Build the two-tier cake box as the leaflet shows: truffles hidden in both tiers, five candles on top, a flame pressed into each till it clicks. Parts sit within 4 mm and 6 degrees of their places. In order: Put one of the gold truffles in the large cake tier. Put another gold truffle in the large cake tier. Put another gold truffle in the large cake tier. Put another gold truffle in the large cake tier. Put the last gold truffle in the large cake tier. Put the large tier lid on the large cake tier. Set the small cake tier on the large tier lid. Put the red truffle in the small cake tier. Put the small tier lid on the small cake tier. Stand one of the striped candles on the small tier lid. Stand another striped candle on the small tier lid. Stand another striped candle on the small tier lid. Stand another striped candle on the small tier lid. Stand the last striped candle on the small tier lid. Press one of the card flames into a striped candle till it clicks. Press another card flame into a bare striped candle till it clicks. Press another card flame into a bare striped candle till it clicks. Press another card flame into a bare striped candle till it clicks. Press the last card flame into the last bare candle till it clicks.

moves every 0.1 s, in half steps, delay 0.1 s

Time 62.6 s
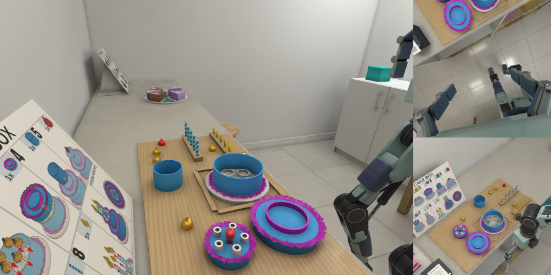C523 R609523371501600500490500599138e672410414

hold
B503499502
B512498506
B525496511
B537494516
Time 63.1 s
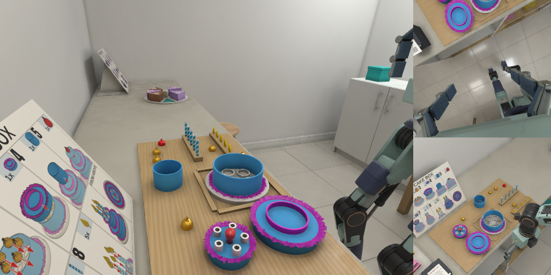C523 R607523370500600500488500599138e670410414

B548492522
B556490525
B560490527
B562490529
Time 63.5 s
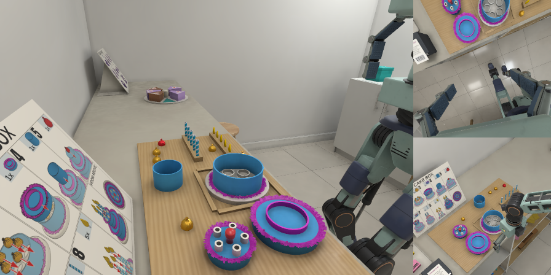C523 R589523366500600500482500598138e652410414

B563490529
B560490528
B555491525
B548492522
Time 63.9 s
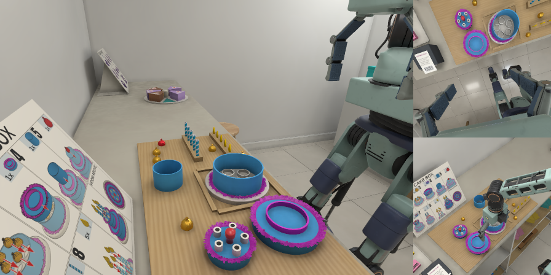C523 R568523358501600500473500596138e626410411

B538493518
B527495513
B515498507
hold
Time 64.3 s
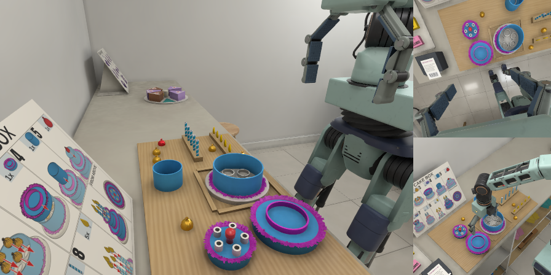C523 R556523352501600500469500595138e609410408

hold
hold
hold
hold
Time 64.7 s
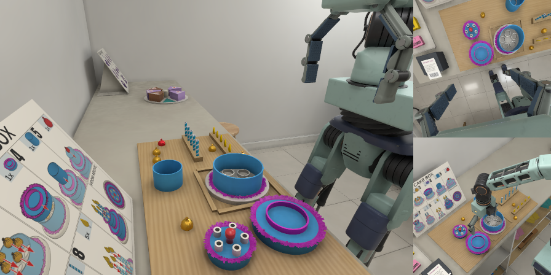C523 R556523352501600500469500595138e608410407

hold
R477518499500500500460
R453536498500500500460
R432552496500500500460
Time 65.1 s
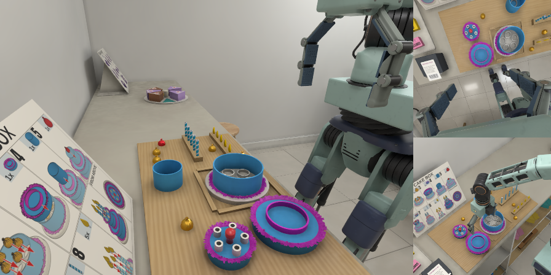C523 R553526352501600500469500595132e607410406

R423560496500500500460
R418562496500500500460
R418562496498500501460
R418562496499500503460
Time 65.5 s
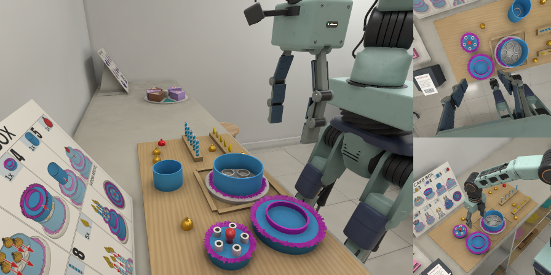C523 R536538351502600501468500595078e595417395

R418562496499500503466
R418562496
R420560495
R420562495
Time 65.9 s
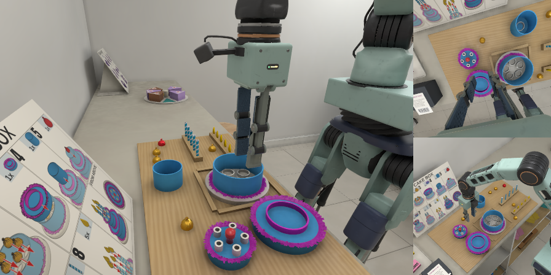C523 R518552350501600500469500595036e580428387

R422564494
R423568496
R428570498
R439572496
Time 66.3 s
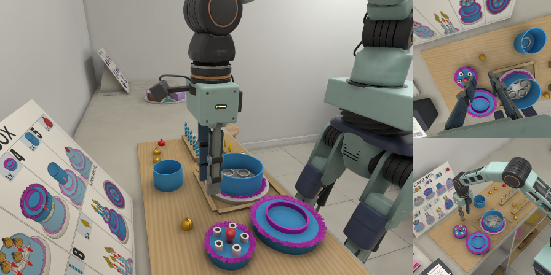C523 R501567350501600500468500595036e566443382

R454572495
R471560497
R487544498
R496522500
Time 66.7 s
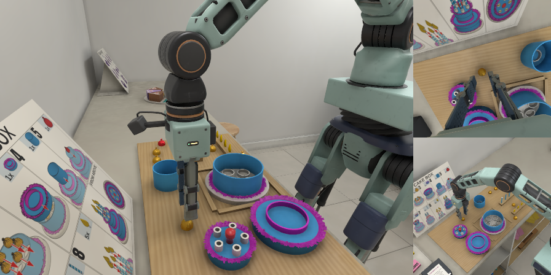C523 R493581349501600500468500595036e556458380

R499506498
R500498500500500500500
hold
R500500500
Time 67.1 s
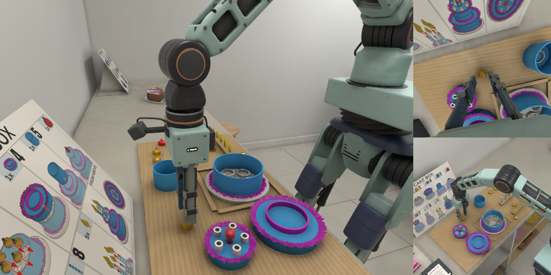C523 R492582349501600500468500595036e555459380

R500504500
R500516500
R500530500
R502534499
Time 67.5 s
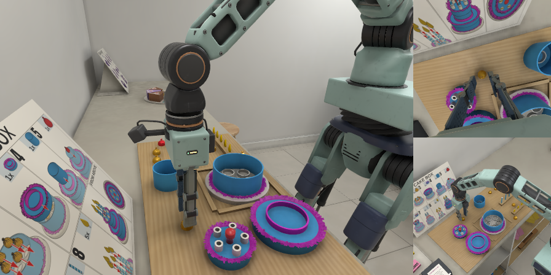C523 R492586349501600500468500595036e554462379

R502528499
R500516500
hold
R500500500
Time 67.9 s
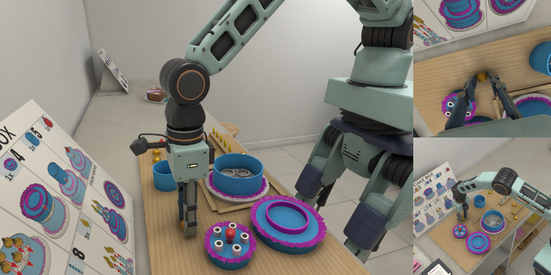C523 R492590349501600500469500595036e553464379

hold
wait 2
R500500500500500500486
hold
hold
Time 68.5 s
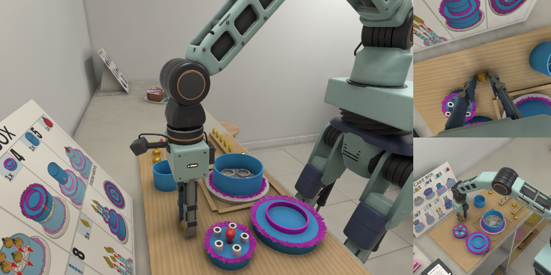C523 R493590349501600500468500595027e553464379

hold
hold
hold
R500482500
R500452500
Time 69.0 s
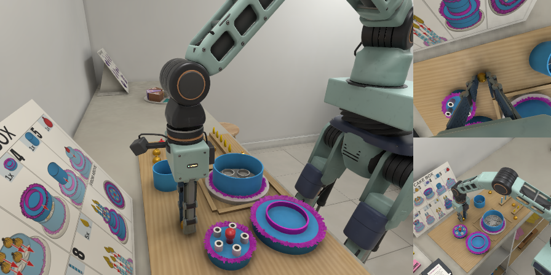C523 R492590349501600500468500595025e553464379

R503422505
R508408514
R519422535
R538462566
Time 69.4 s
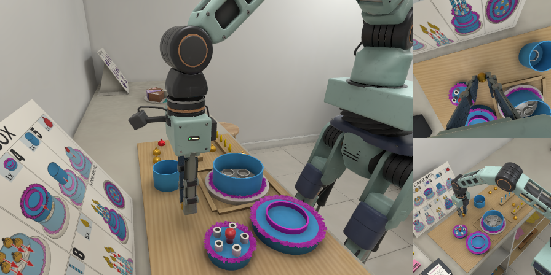C523 R493575350500600500468500595025e557454381

R552494588e525440534
R557504597500502500500
R555506593
R552508588
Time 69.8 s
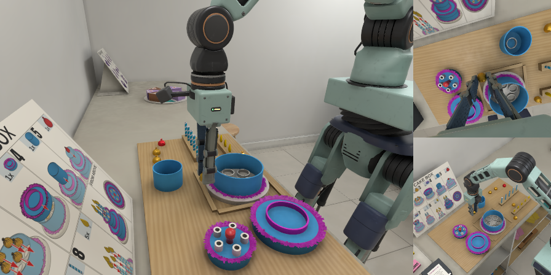C523 R503571367500600499469500595025e563440389

R545508576
R533504553
R520502533
hold
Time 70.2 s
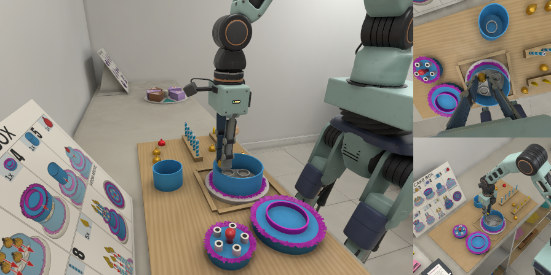C523 R513572383499600499469501595025e566433397

hold
R500500500
hold
R500514500
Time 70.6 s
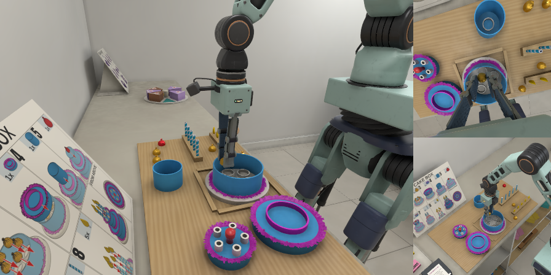C523 R514572385500600500469500595025e566432398

R500538500
R500552500
R499548498
R499538498500500500500
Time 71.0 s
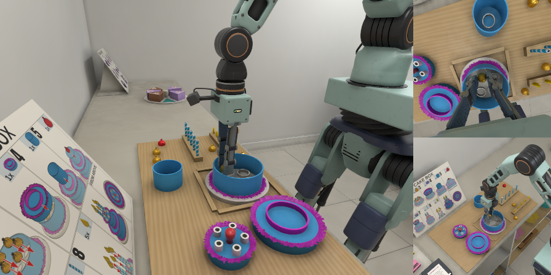C523 R514579385500600500469500595025e563436397

R500526500
R500514500
hold
hold
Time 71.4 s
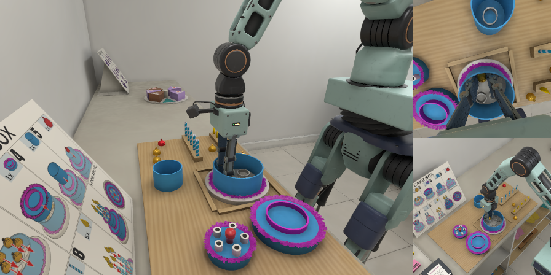C523 R514585385500600500469500595025e559440395

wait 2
R501500502500500500503
hold
R500496500
R500468500
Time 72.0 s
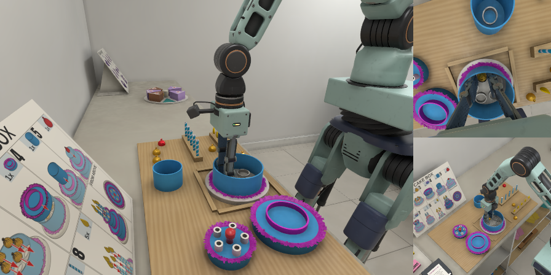C523 R514585385500600500469500595028e559440396

R500436500
R499410503500498500500
R498404513502494499500
R492432548502486499500
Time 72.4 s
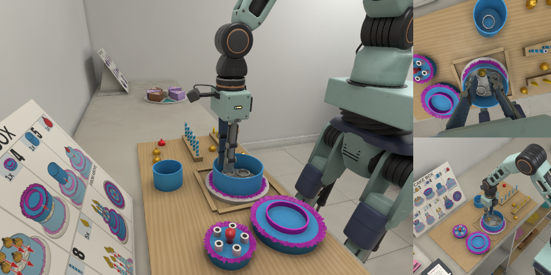C523 R514573385500600500469500595028e566433398

R486472585499478498500
R484502606499476498500
R483512611500476500500
R484516609500476500500
